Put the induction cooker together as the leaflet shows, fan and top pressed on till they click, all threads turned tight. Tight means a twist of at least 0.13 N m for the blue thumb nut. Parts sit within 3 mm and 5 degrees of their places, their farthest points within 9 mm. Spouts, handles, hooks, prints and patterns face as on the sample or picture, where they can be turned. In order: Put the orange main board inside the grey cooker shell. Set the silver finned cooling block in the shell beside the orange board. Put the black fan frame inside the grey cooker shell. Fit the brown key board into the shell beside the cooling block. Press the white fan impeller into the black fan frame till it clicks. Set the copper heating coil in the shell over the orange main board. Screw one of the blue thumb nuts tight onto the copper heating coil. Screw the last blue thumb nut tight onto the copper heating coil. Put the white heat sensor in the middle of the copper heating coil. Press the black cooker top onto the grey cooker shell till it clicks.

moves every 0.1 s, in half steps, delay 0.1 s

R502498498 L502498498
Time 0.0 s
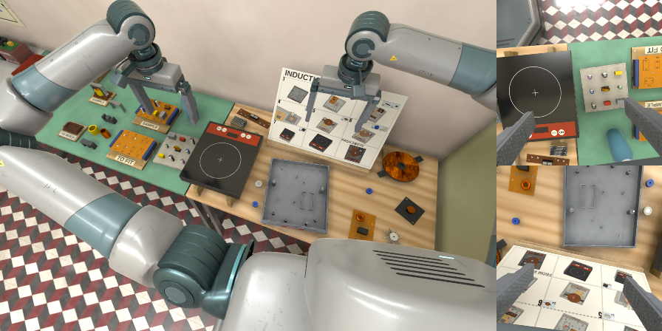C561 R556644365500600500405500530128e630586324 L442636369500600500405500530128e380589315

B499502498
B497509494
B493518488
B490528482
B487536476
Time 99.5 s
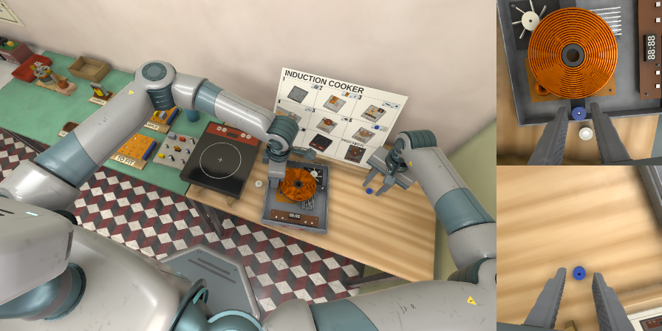C561 R599698337500600500430500572038e596615253 L517692344500600500486500401033e438612374

R500522498
R500518498
R498510500
hold
hold
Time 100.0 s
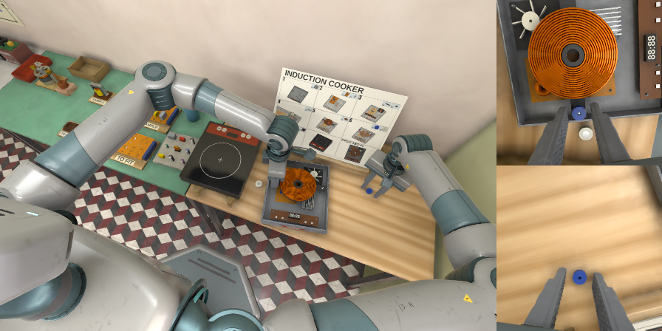C561 R599702337500600500430500572038e596617253 L517692344500600500486500401033e438612374

R498498498500500500472
hold
hold
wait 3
R498488498 L498488500
R496478499 L496476501500496500500
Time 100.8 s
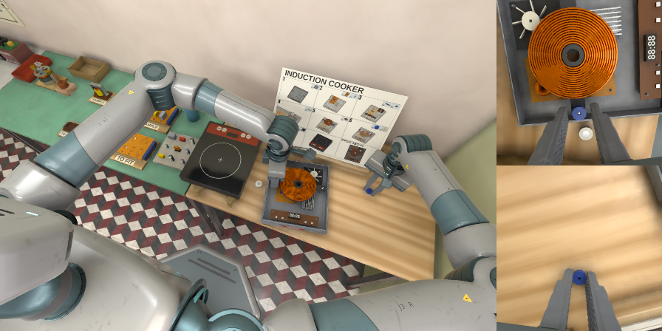C561 R599702337500600500430500572019e596617254 L517692344500600500486500401033e438612374

R480462499500494500500 L494466499500482498500e494476503
R459454498500486500500 L490462499500464498500
R427450498500474500500 L486464498500444498500
R403452497500466500500 L482470498500426500500
R380458496500458500500 L479476497500414500500
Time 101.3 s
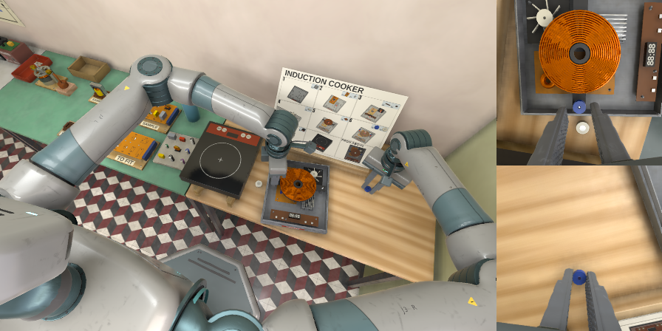C561 R594696337500600500426500568019e596615253 L516687344500600500501500400033e437608375

R368462496500454500500 L478480499500408500500e489484506
R366464494500454500500 L478484499500408500500e489486506
R370466494498454502500 L478486499500406500500e487482506
R382472494498458502500 L478488499500406500500
R398480494498464502500e489490538 L477486497500406500500
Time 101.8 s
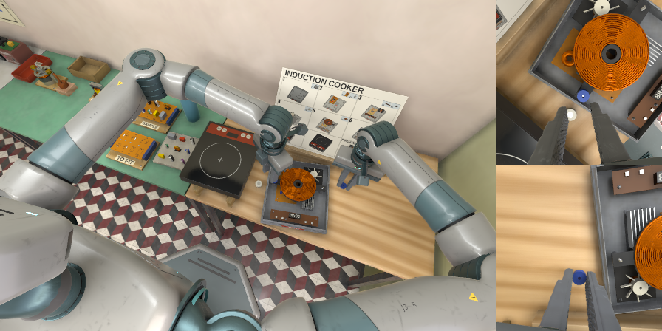C561 R570689337501600500410500543019e595612256 L512683344500600500557500418033e434604376

R427494496500476500500e494494527 L477488497500406500500
R455506496500486500500 L478488499500406500500
R480510499 L478490499500406500500
L478488499500406500500
L478488499500406500500
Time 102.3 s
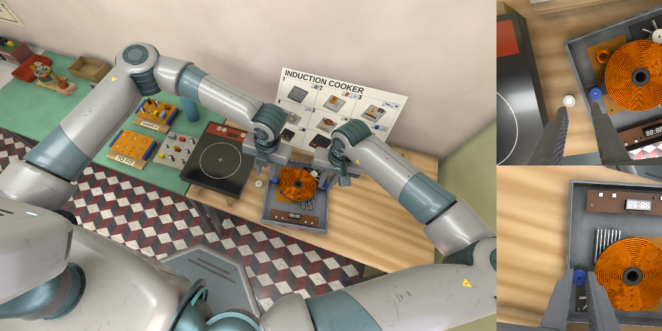C561 R557688336500600500404500528019e594611261 L508681344500600500595500468033e431601378

L477488497500406500500e483484506
R498498498 L476490499500406500500e486480504
L478490499500406500500
L477492497500406500500
L477492497500406500500
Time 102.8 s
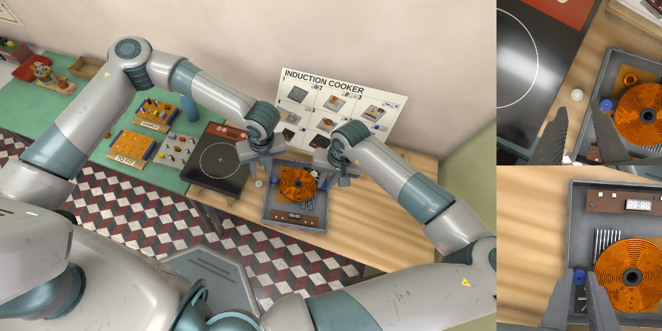C561 R556689336500600500404500527019e594612261 L504679344500600500595500531033e428598379

L478492499500406500500
L478492499500406500500
L478492499500406500500e484482504
L477492497500406500500
L477492497500406500500
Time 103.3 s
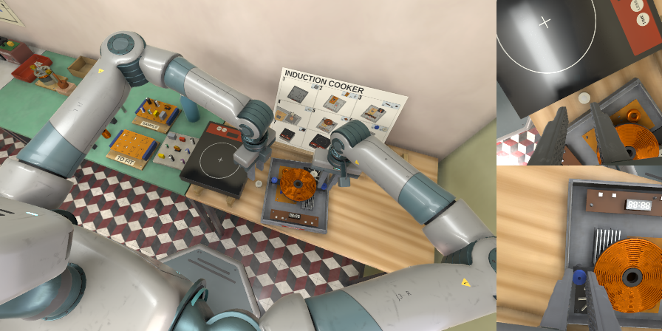C561 R557689336500600500404500527019e594612261 L500678344500600500558500581033e424596380

L477490497500406500500
L478490499500406500500
L476492499500406498500e484482502
L478492499500404498500e484480502
L478492499500404500500e484480502
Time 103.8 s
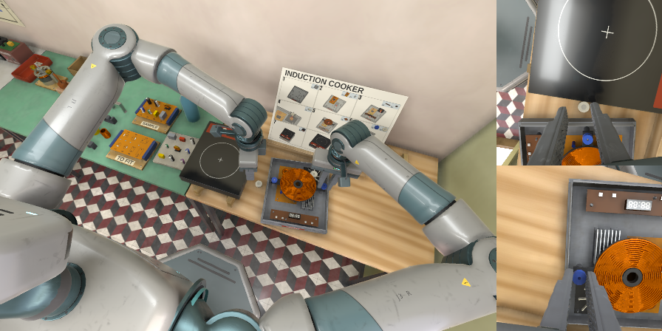C561 R557689336500600500404500527019e594612261 L496677344500600500498500600033e421592381

L477492497500406500500e486482502
L478492499498406500500e488482500
L478494499500406500500
L478492499500408500500
L480492499500416500500
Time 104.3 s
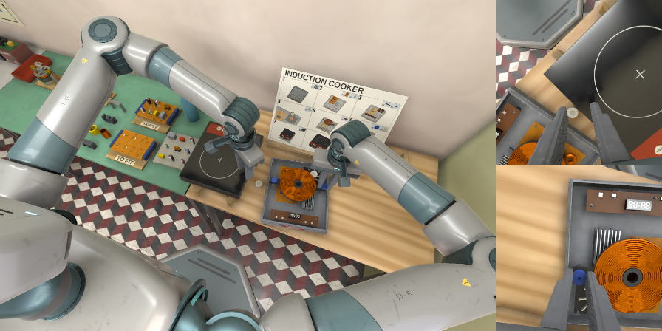C561 R557689336500600500404500527019e594612261 L492676344500600500439500579033e418587381

L482494498500428500500
L486496498500446498500
L490496497500462500500
hold
hold
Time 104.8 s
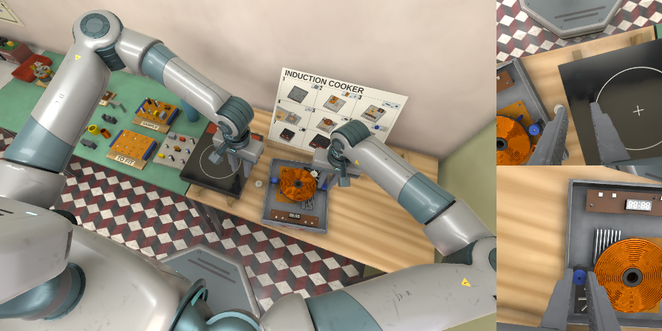C561 R557689336500600500404500527019e594612261 L489675344500600500410500543033e416584381

hold
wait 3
R498500500
R498504500
R498506500
R498508498
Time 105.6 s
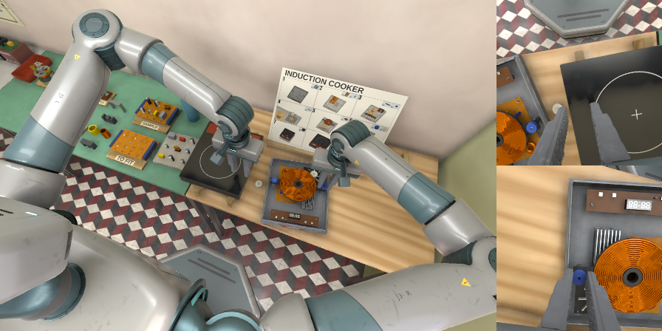C561 R557689336500600500404500527019e594612261 L489675344500600500408500539033e416584381

R498508498
R498510498
R498510498
R498512498
R498510498
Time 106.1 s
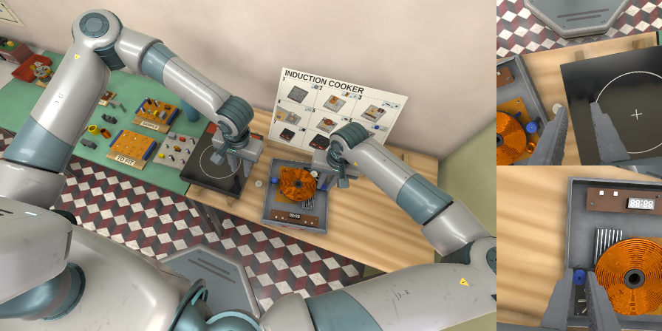C561 R557691336500600500404500527019e594613261 L489675344500600500408500539033e416584381

R498508498
hold
R498498498
hold
hold
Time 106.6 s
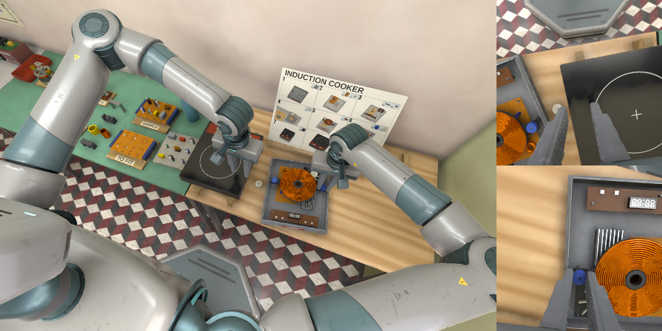C561 R557692337500600500404500527019e594613261 L489675344500600500408500539033e416584381

hold
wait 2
R498498498500542500500
R498498498500586500500
R498498498500622500500
R498498498500636500500e499504504
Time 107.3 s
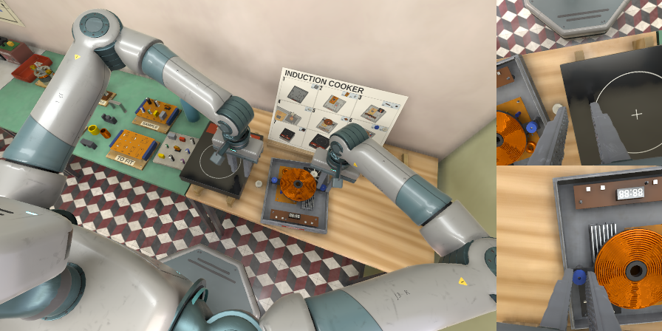C561 R557692337500600500414500550019e594613261 L489675344500600500408500539033e416584381

R496498499500640500500
R496498499500642500500
R496498499500642500500
R496498499500642500500e499504504
R496498501500642500500
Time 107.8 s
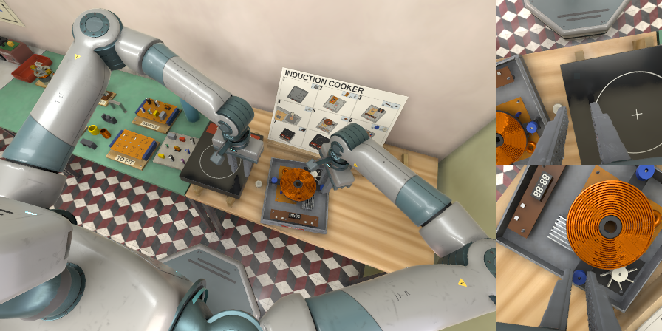C561 R557692336500600500490500599019e594614261 L489675344500600500408500539033e416584381

R496498501500642500500
R496498501500644500500e497502508
R496498501500644500500
R496498501500642500500
R496498503500642500500
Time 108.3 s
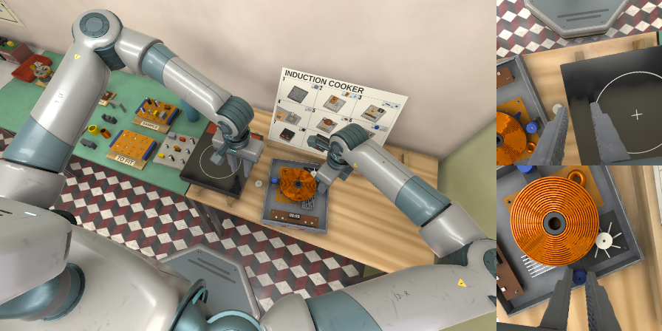C561 R557692336500600500576500565019e594615261 L489675344500600500408500539033e416584381

R498498502500642500500e499506504
R498498502500642500500
R498498502500642500500
R498498502502642498500e499504504
R498498502502644498500
